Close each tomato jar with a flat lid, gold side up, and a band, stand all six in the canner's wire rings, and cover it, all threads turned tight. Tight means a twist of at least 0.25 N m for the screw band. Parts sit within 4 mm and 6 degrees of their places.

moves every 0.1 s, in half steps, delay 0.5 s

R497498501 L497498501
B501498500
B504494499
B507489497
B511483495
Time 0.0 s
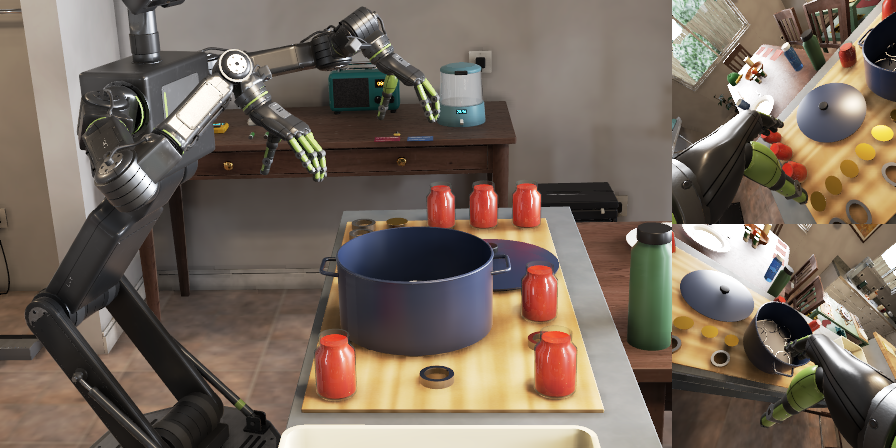C519 R477637726500600500594500465096t515488623i521606624m504606625r487607622l472604602e405628692 L537632809500600500406500535096t515512623i521394624m504394625r487393622l472396602e496607888

R500500496 B515476494
L498498495 B518471492
B521466491
B524461490
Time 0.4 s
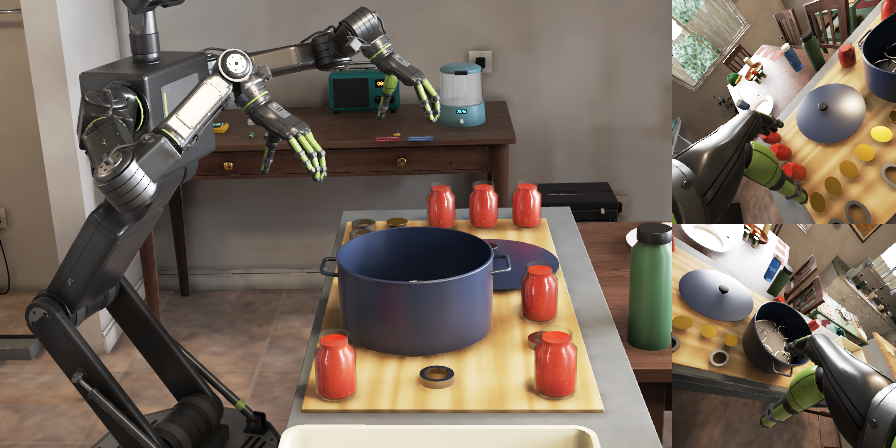C519 R477637725500600500593500465096t515488623i521606624m504606625r487607622l472604602e405628690 L538632807500600500407500535096t515512623i521394624m504394625r487393622l472396602e496607887

B526456489
B529453488
B531449487
B533446486
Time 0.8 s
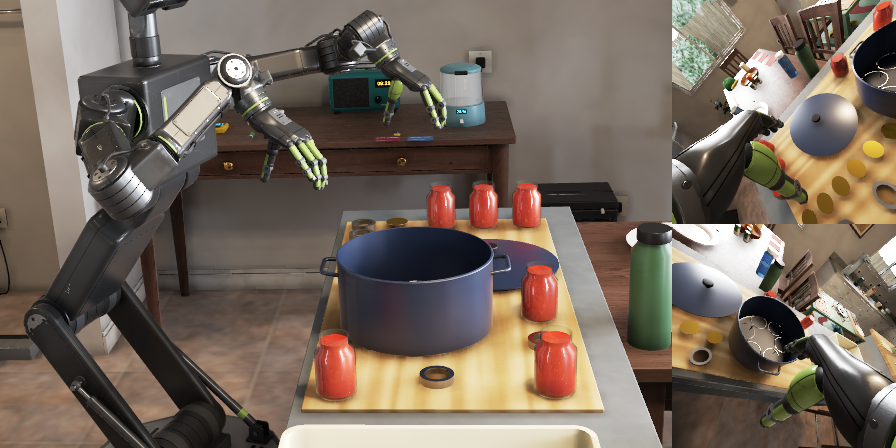C519 R478637711499600500593501463096t515488623i521606624m504606625r487607622l472604602e405628679 L540632791499600500407500537096t515512623i521394624m504394625r487393622l472396602e499608873

B535443485
B536440484
B537439484
B538438484
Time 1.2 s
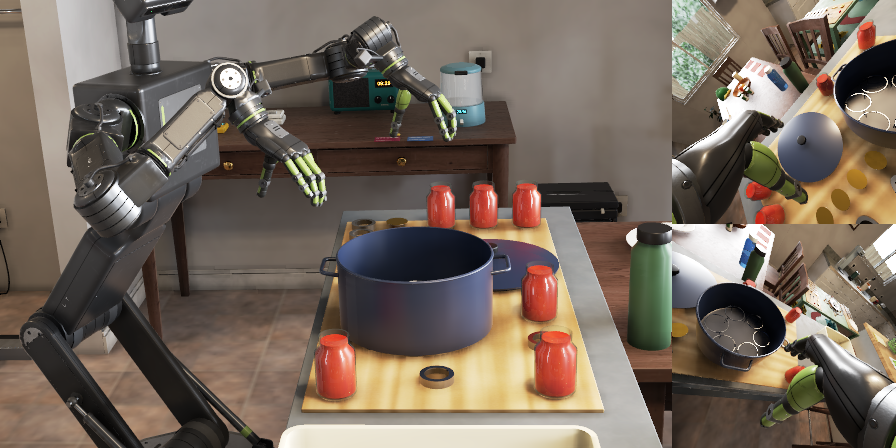C519 R478637686499600500591500460096t515488623i521606624m504606625r487607622l472604602e404628658 L543632764500600500409500541096t515512623i521394624m504394625r487393622l472396602e505608849

B538437484
B538437484
B538439484
B537440484
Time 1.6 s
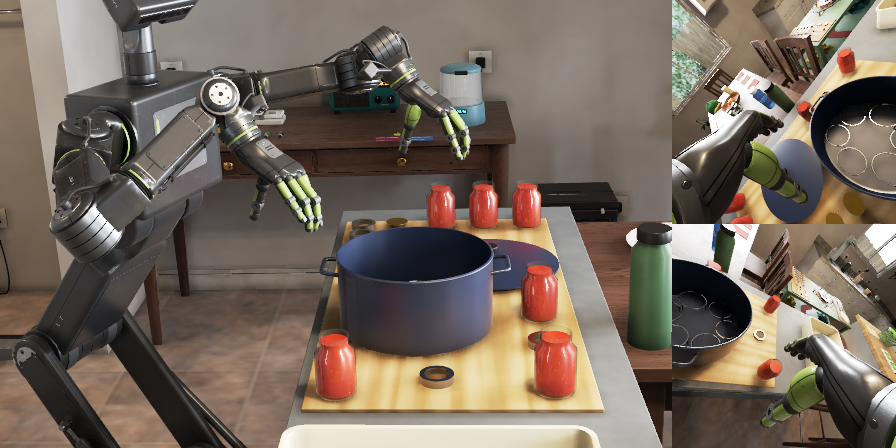C519 R477637657499600500590501456096t515488623i521606624m504606625r487607622l472604602e401628629 L545632733499600500410500544096t515512623i521394624m504394625r487393622l472396602e511607816

B536441485
B534443485
B533446486
B531449487
